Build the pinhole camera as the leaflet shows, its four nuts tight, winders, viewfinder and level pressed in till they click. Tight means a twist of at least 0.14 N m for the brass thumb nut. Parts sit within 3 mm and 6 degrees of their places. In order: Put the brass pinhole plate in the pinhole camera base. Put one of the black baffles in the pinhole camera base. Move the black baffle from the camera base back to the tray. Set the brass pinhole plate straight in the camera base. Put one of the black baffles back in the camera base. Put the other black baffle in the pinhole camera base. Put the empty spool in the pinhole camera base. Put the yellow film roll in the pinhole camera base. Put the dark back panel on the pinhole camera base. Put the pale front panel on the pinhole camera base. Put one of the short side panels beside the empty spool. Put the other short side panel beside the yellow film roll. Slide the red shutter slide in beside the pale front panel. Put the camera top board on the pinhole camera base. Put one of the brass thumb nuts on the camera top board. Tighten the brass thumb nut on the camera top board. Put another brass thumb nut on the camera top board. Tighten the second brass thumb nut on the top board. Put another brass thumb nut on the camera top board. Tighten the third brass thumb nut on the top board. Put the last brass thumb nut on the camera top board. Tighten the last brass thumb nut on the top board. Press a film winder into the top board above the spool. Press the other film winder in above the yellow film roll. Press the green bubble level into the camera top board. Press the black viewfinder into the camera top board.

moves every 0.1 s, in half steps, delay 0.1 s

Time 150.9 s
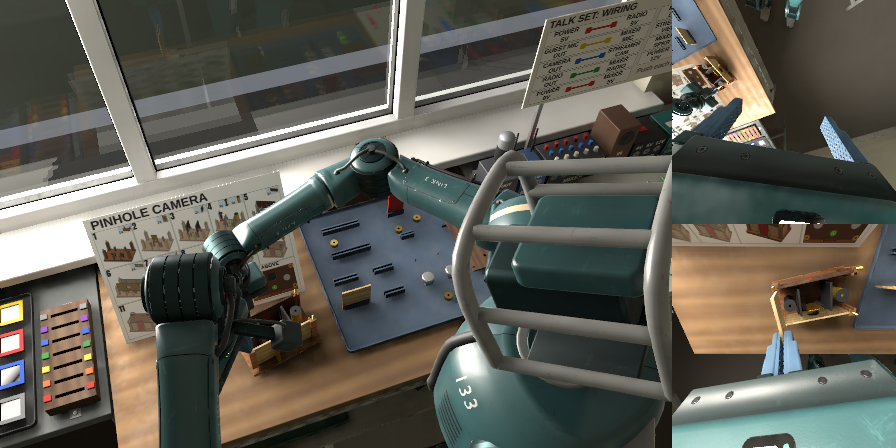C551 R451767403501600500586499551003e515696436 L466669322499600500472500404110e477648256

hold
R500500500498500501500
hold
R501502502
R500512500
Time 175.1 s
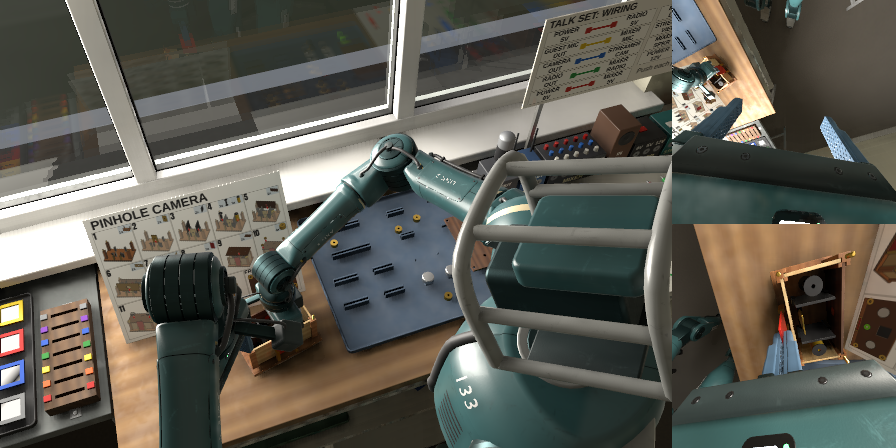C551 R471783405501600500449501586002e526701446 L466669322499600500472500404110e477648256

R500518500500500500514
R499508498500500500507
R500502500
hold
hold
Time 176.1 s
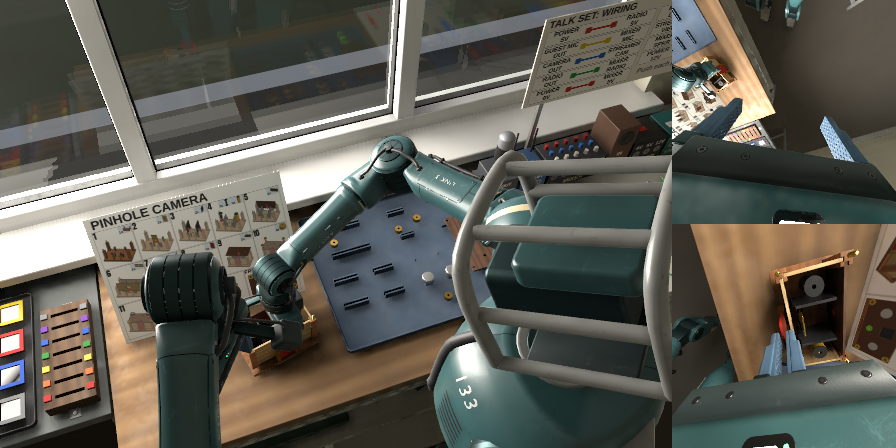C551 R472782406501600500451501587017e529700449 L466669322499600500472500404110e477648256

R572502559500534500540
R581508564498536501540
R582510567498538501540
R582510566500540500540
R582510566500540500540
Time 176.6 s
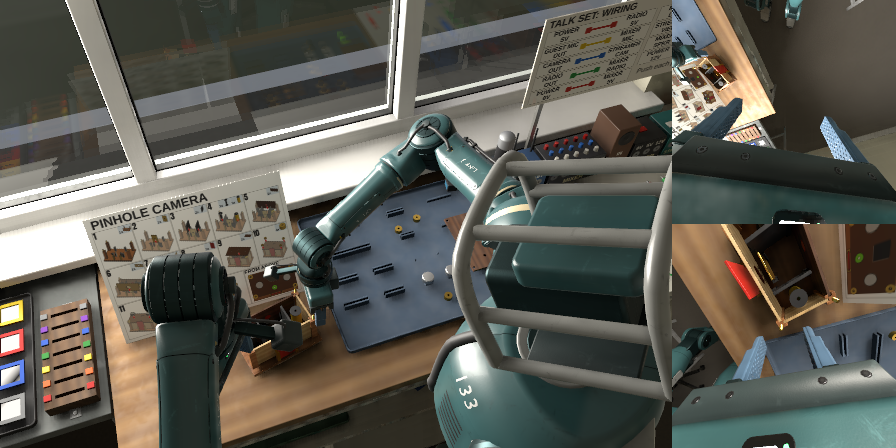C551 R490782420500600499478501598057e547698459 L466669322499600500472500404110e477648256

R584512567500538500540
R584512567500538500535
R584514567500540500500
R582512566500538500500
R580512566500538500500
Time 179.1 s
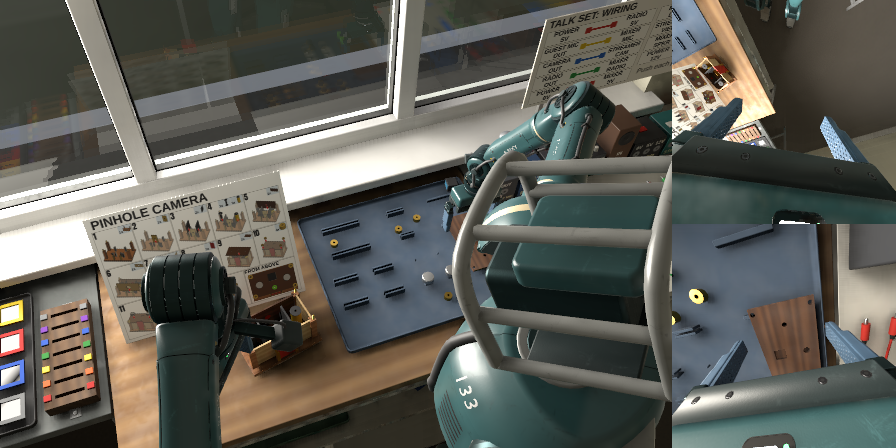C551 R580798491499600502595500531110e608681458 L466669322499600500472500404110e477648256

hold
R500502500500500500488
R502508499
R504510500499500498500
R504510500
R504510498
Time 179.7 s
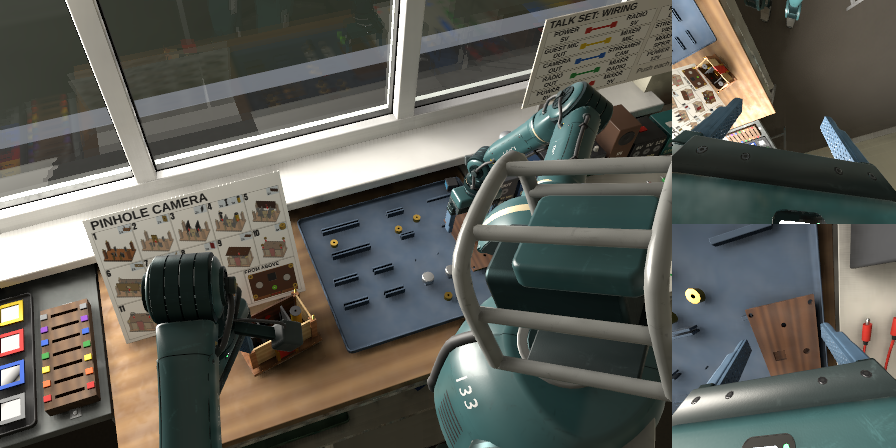C551 R580800491500600502595500531098e607682459 L466669322499600500472500404110e477648256

R502512499
R502512499
R500510500
R500510500
R500510500
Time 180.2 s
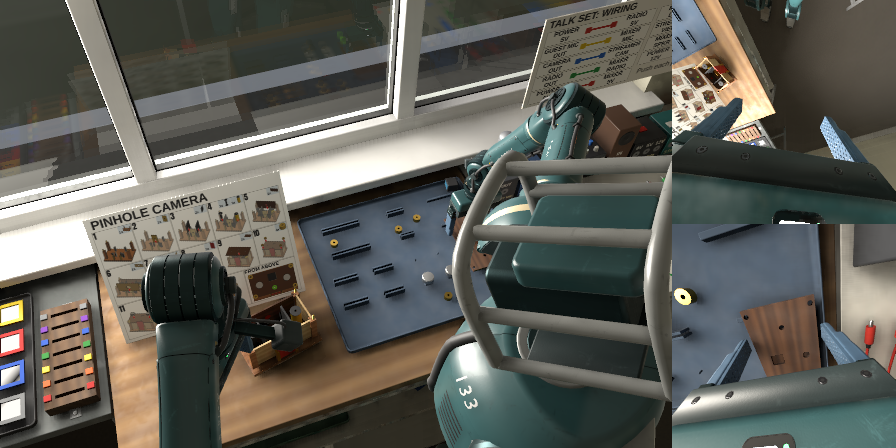C551 R580803491500600502595500532098e604684460 L466669322499600500472500404110e477648256

R502508499
R500500500
hold
hold
hold
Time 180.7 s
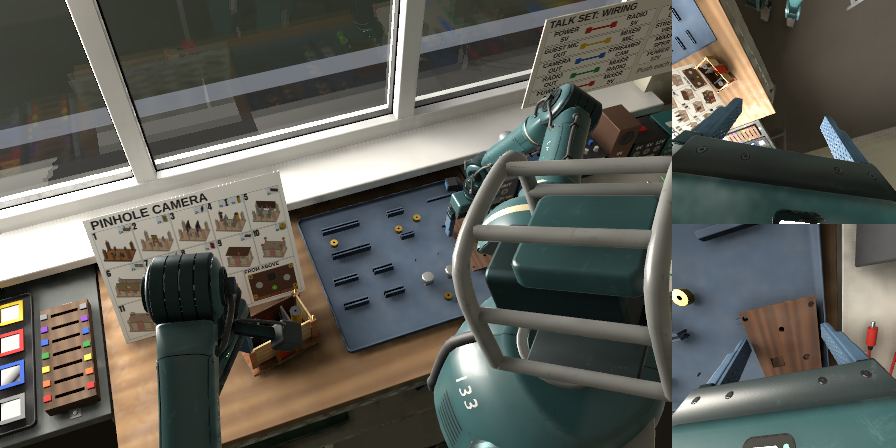C551 R581804491500600502595499531098e603684460 L466669322499600500472500404110e477648256

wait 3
R497500499
R495500498
R492500497
R492502497
R495504498
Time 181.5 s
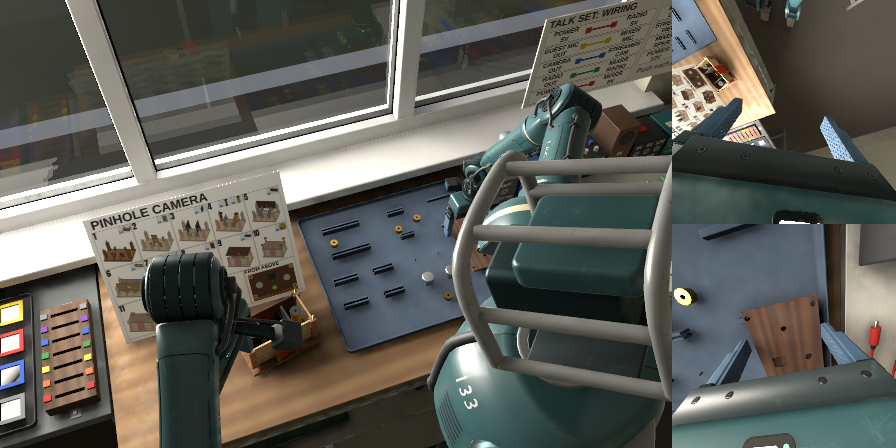C551 R579803490500600502595499531098e603684460 L466669322499600500472500404110e477648256

R497506499
hold
R500502500
R500500500500502500460
R500500500500502500460
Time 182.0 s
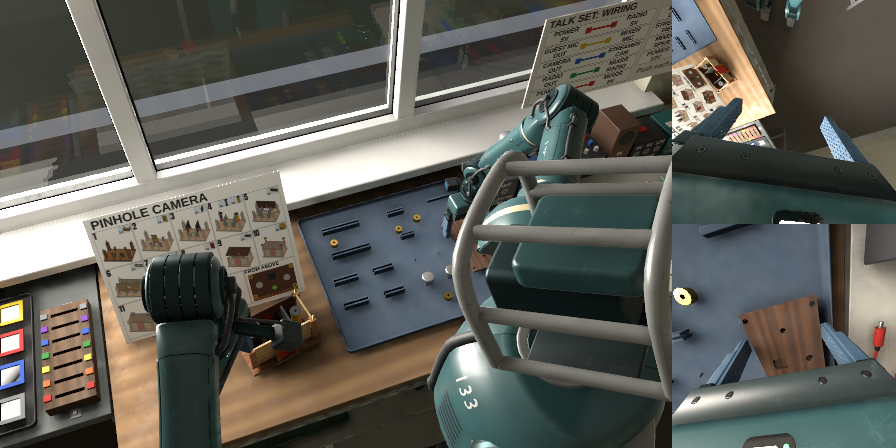C551 R579804490500600502595499531097e602684460 L466669322499600500472500404110e477648256

R500500500500500500490
R500500500500500500490
R500500500500500500490
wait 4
R496480495500502500500
R486458489500506500500
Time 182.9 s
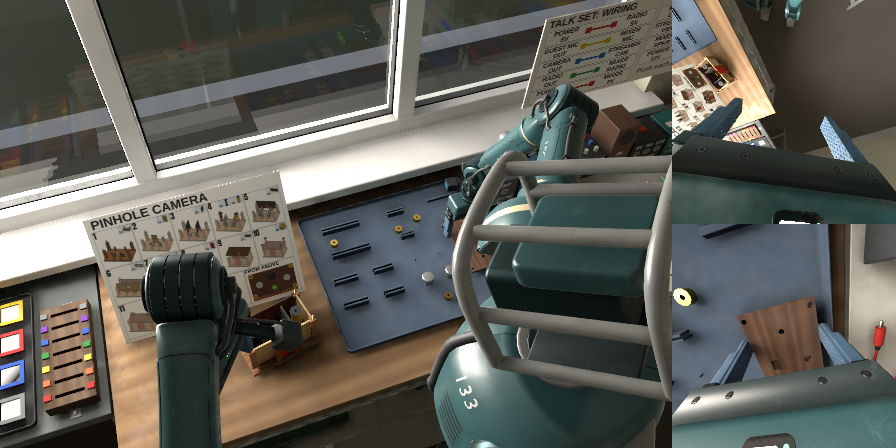C551 R579804490500600502595499531091e602684460 L466669322499600500472500404110e477648256

R460446472500514500500
R433448456498522501500
R418456448498528501500
R411464442498532501500
R408470439500532500500
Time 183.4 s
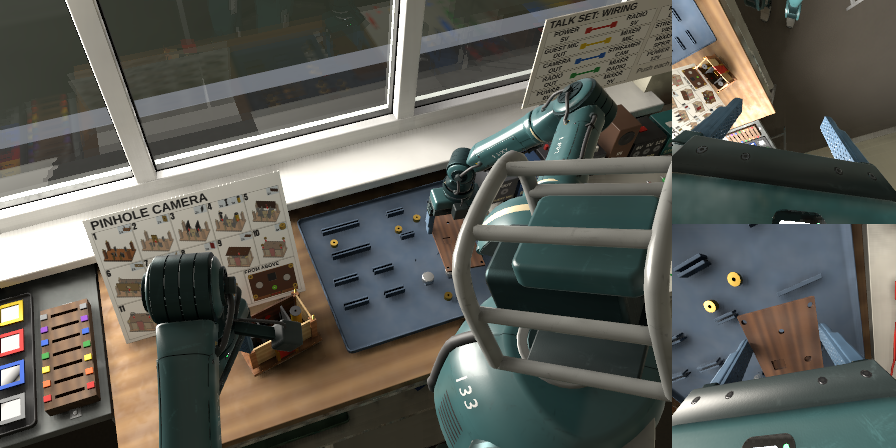C551 R564791481500600502599500513091e608680458 L466669322499600500472500404110e477648256

R405474438500532500500
R408478439498534501500
R408480439498534501500
R408480439498534501500
R407482438498532501500
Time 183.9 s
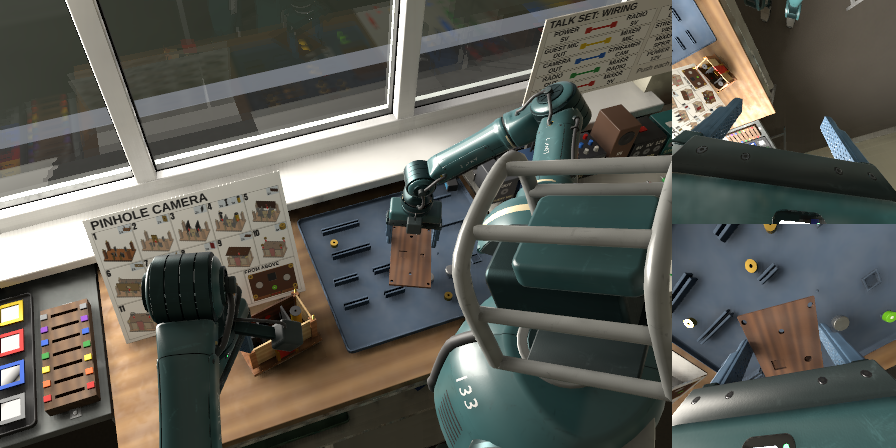C551 R539785465501600502599499483091e599684462 L466669322499600500472500404110e477648256

R407484438498532501500
R408484439500532500500
R407486438500534500500
R404488437498534501500e408528501
R405488438498534501500e405522496
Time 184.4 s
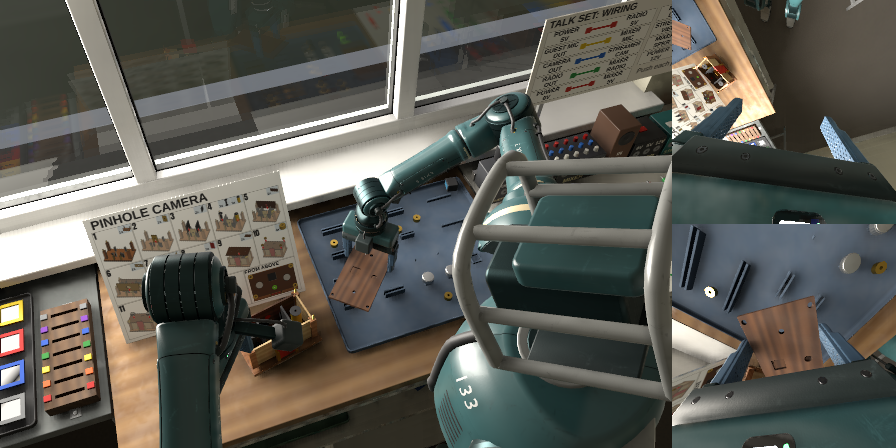C551 R514781448501600501589499454091e580692465 L466669322499600500472500404110e477648256

R407488438498532501500e405520489
R407490438500532500500
R408490439500532500500
R407492438498534501500
R410494440498532501500
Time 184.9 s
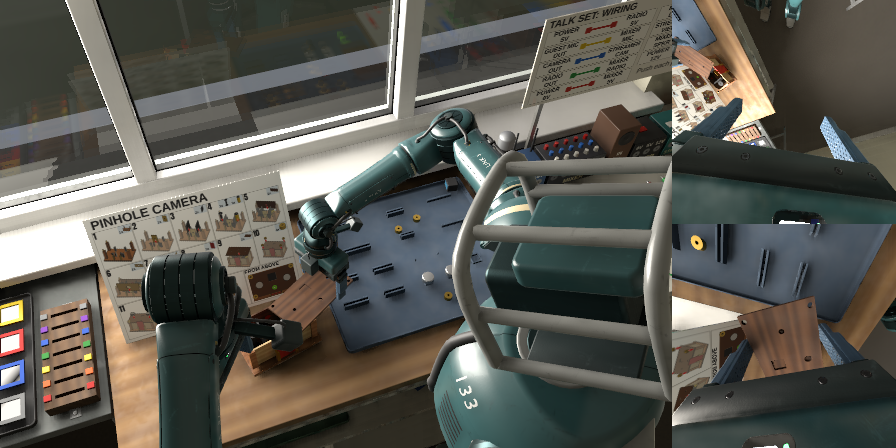C551 R488778432502600500571499430091e554698461 L466669322499600500472500404110e477648256

R432496454501524502500
R453496467501514502500e465538472
R466498479499510503500e491574471
R471500480498510501500e496588464
R472500482500512500500e490574460
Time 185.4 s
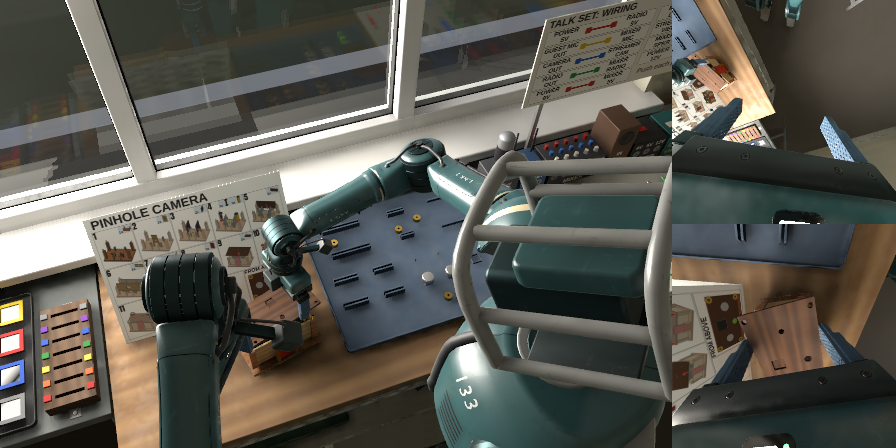C551 R472778422502600499557499418091e540713451 L466669322499600500472500404110e477648256

R468500479500512500500e481562456
R463504478501512502500e476556449
R468506479501512502500e478544453
R483504488e487522473
R496500495500502500500
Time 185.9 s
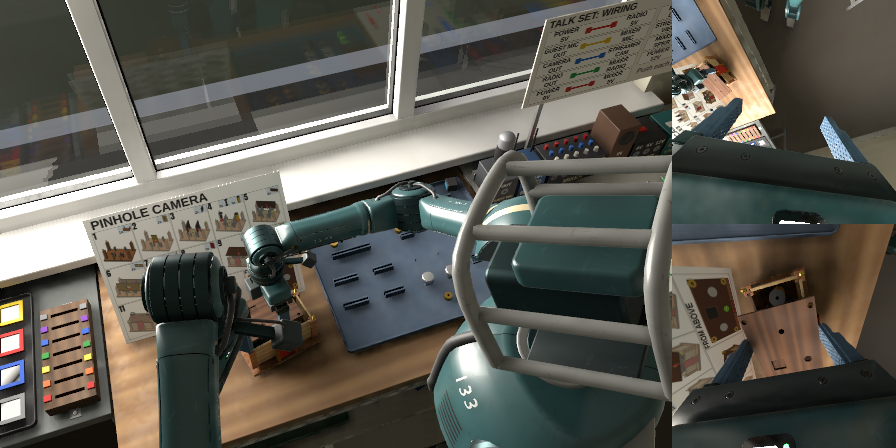C551 R465778417502600499548499412091e535725441 L466669322499600500472500404110e477648256

hold
R500500500
R504500503
R516502510
R529504515
R535506519
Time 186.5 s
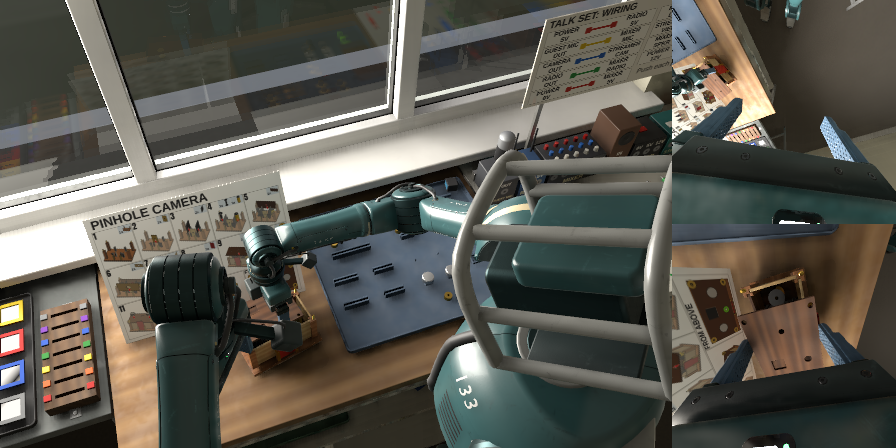C551 R466779418501600500548499412091e536726441 L466669322499600500472500404110e477648256

R530508517
R518516511
R509516505
R503510501
hold
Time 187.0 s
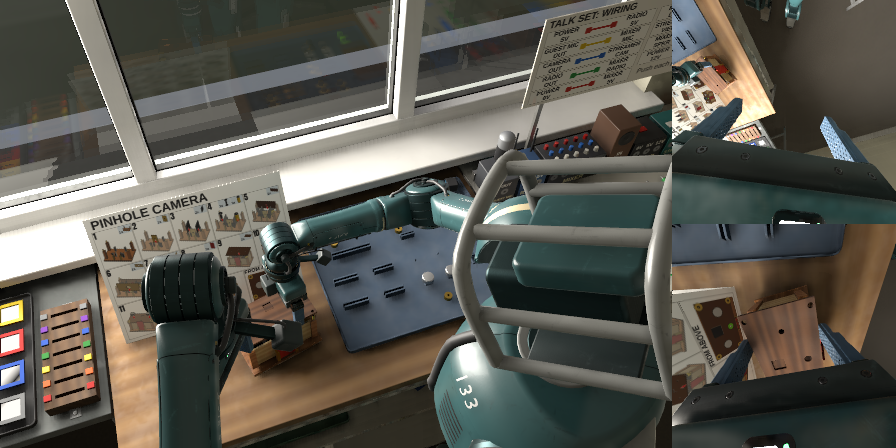C551 R472782421502600499548499412091e543727444 L466669322499600500472500404110e477648256

R500500500
hold
R500502500
R500506500
R500510500
R500512500
R500512500
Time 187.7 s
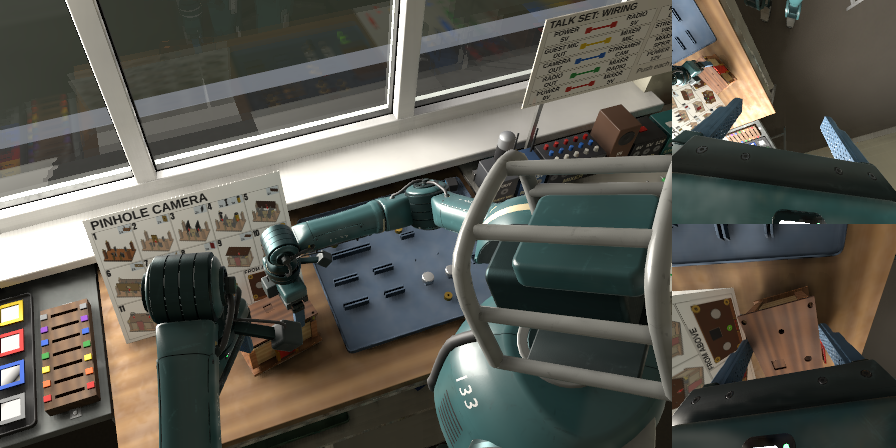C551 R473784421501600500548499412091e543727444 L466669322499600500472500404110e477648256

R500510500
R500510500
R499510498
R499510498
hold
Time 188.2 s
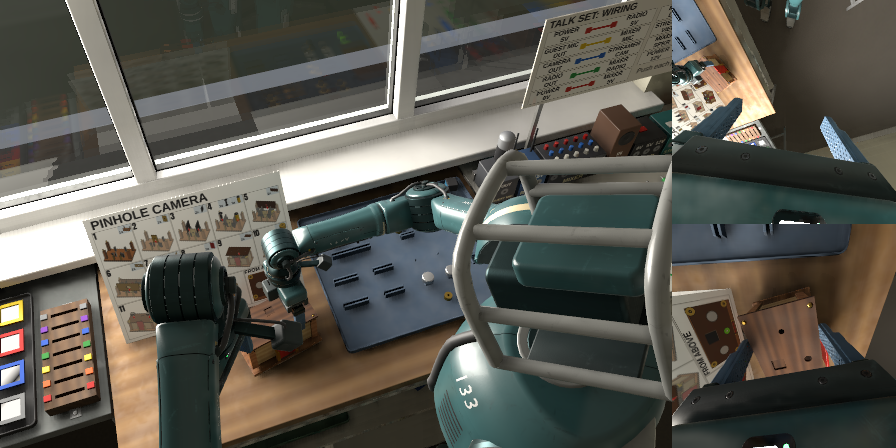C551 R473786421501600500548499412091e543728443 L466669322499600500472500404110e477648256

hold
hold
R501504502
R501508502500500500514
R501508502500500500506
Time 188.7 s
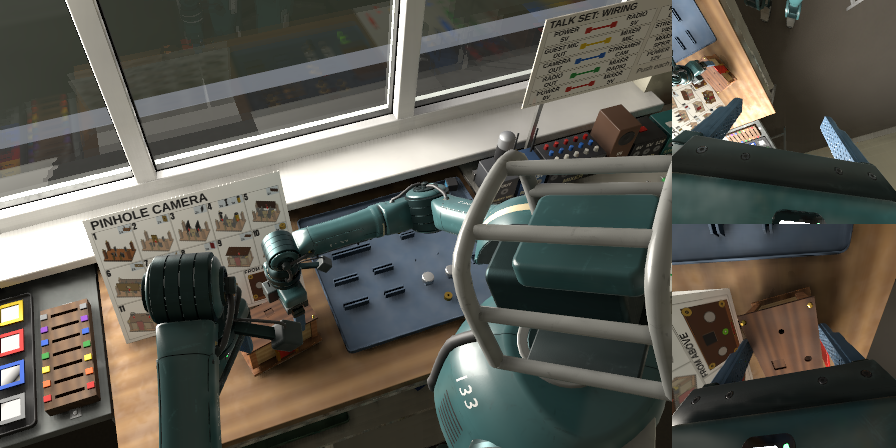C551 R473788421502600500548499412092e543728443 L466669322499600500472500404110e477648256

hold
hold
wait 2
R504478500500498500500
R512458501500494500460
R532458507500482500460
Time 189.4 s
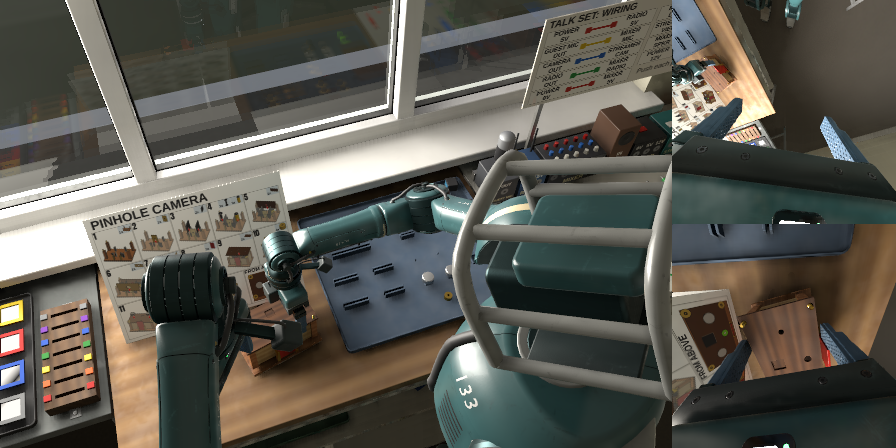C551 R473785421501600500549499413097e544727445 L466669322499600500472500404110e477648256

R552470513500472500460
R568484517500464500460
R572492517500462500460
R575500518500462500466
R572506517500462500500
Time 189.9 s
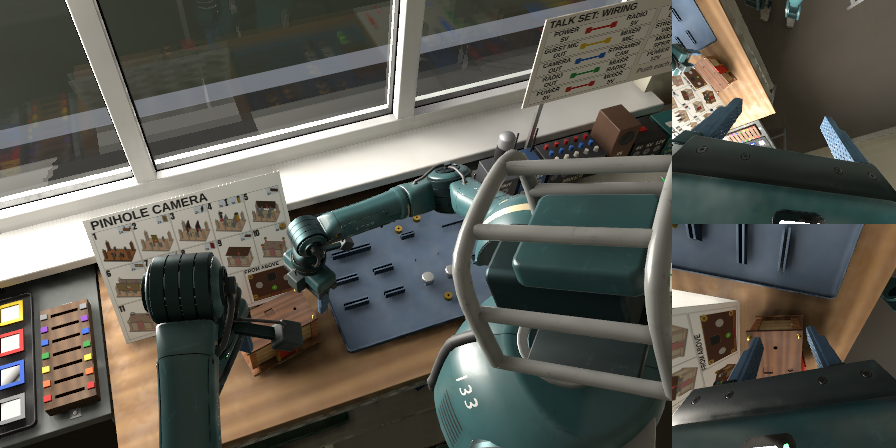C551 R487779425501600500569500428056e556723452 L466669322499600500472500404110e477648256

R575510518499460498500
R575510518499460498500
R572512517500462500500
R574514516500462500500
R574516516500462500500
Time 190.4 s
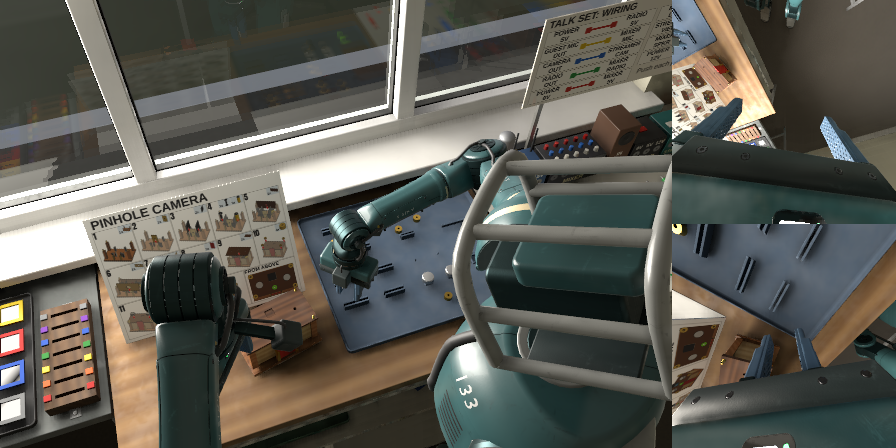C551 R506781429501600500590500457031e573714460 L466669322499600500472500404110e477648256

R573518519500462500500
R573518519500462500500
R574518516500462500500
R574518516500462500500
R572520517500462500500
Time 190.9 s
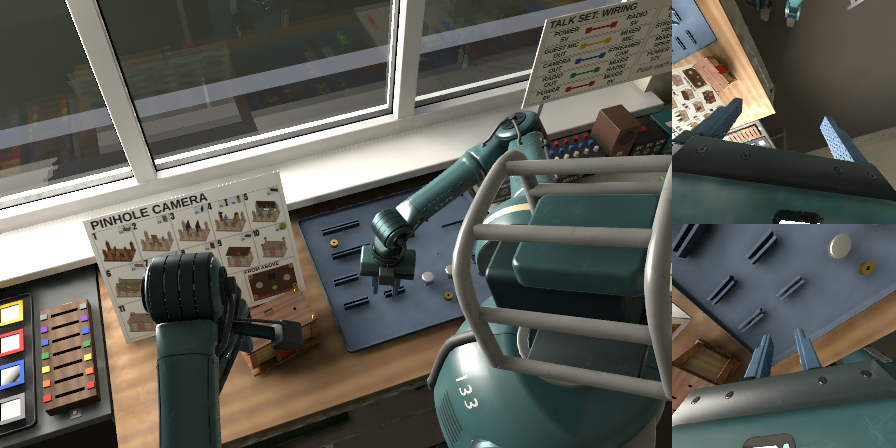C551 R526786433500600500600500492031e587700463 L466669322499600500472500404110e477648256

R574522516500460500500
R574522516500460500500
R572524517500462500500
R572524517500462500500
R572526517500462500500
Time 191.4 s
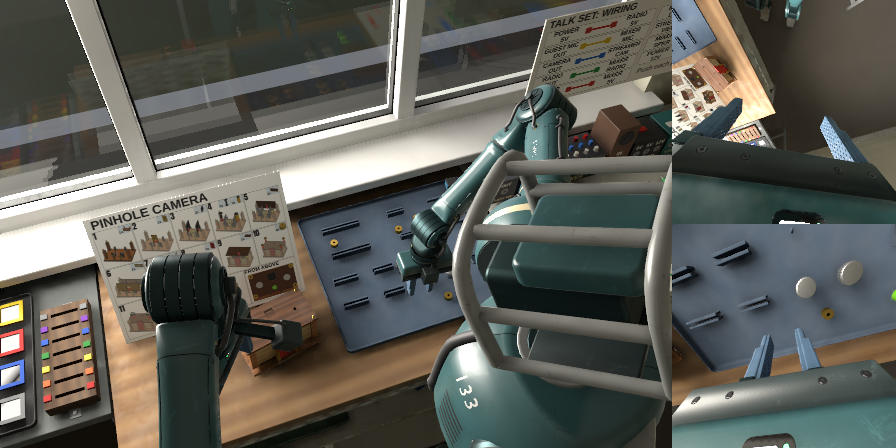C551 R546792438500600500596500528031e594686463 L466669322499600500472500404110e477648256

R569526516500464500500
R554524512500472500500
R537520509500482500500
R520512504500490500500
hold
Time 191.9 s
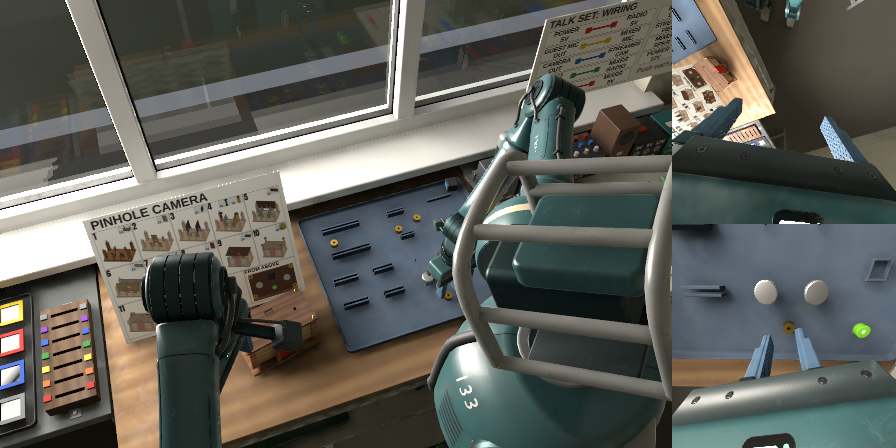C551 R562798441500600500584500554031e595680463 L466669322499600500472500404110e477648256

hold
hold
R499516503
R500530504
R502536504
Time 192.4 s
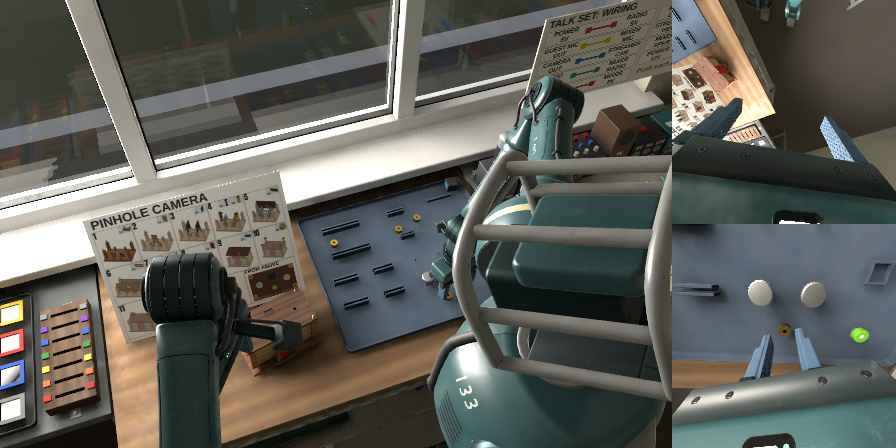C551 R562801442500600500583500555031e595681463 L466669322499600500472500404110e477648256

R501530502
R500518500
hold
hold
R500500500500500500469
hold
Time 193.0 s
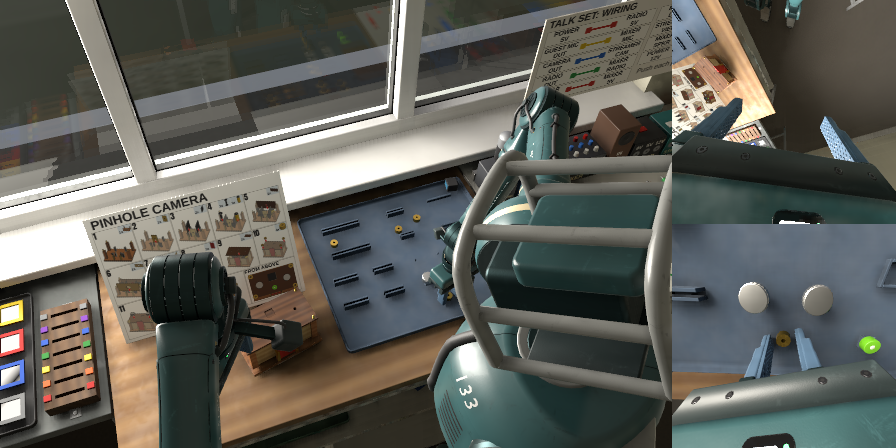C551 R563806442500600500583500555031e595687463 L466669322499600500472500404110e477648256

hold
hold
hold
hold
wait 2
R496482500500496500500
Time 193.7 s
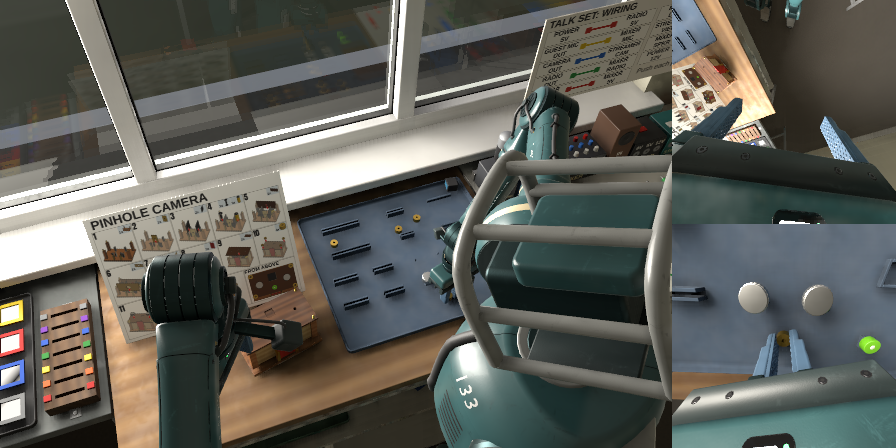C551 R563806442500600500583500555017e595687463 L466669322499600500472500404110e477648256

R490466498500490500500
R479464499500478500500
R473472499500468500500
R468478497500462500500
R468480497502460499500
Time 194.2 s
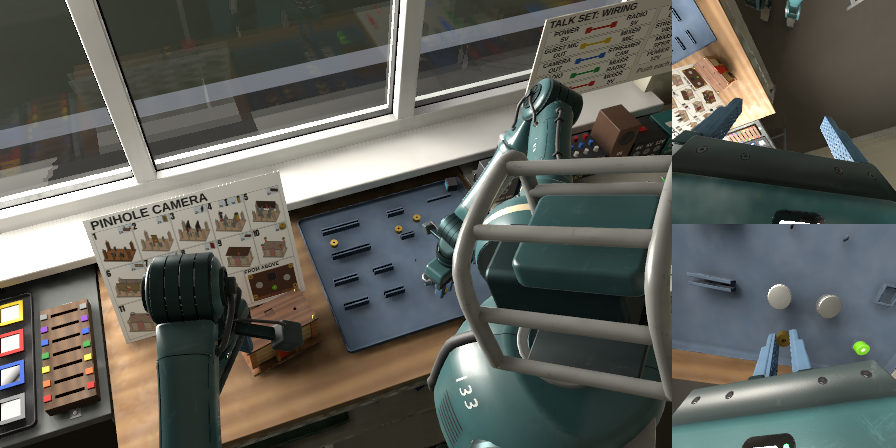C551 R558799442500600500571500570017e595683463 L466669322499600500472500404110e477648256

R465482496501460502500
R465484496501460502500
R467486496500460500500
R466488498500462500500
R466488498500462500500
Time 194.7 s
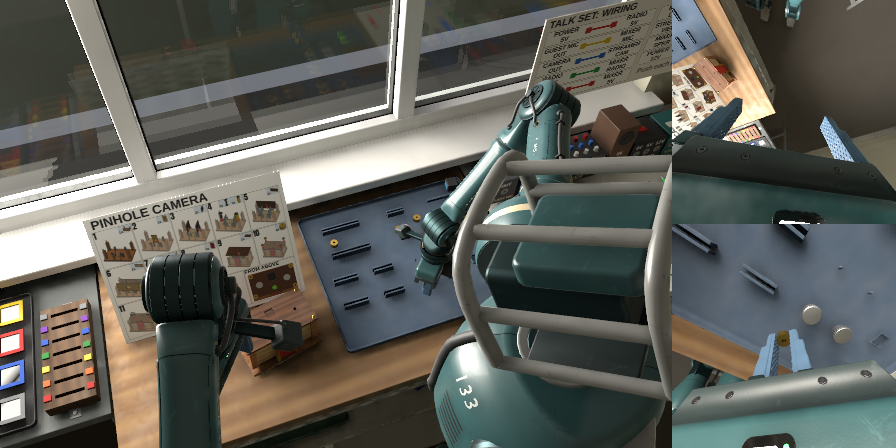C551 R549794441500600500541500591017e595684463 L466669322499600500472500404110e477648256

R466488498500460500500
R465488496501460502500
R466488498501460502500
R467488496500460500500
R467490496500460500500
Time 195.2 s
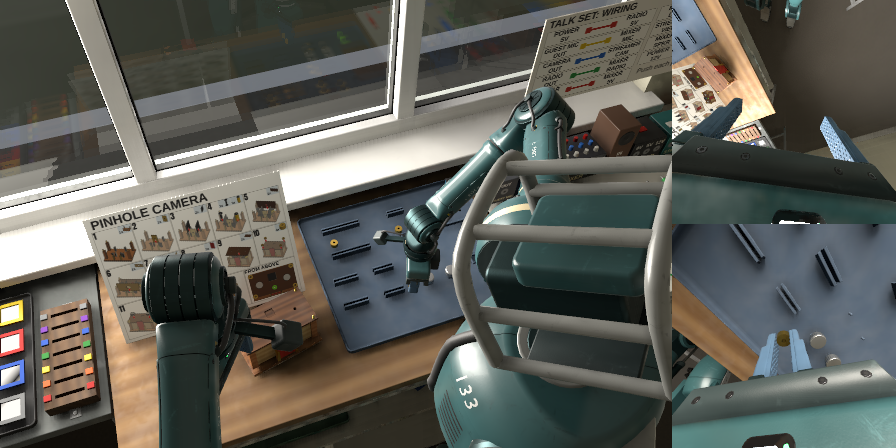C551 R540791440500600500505500600017e593688463 L466669322499600500472500404110e477648256

R466490498501462502500
R466490498500462500500
R466490498502460499500
R467492496500460500500
R467492496501460502500
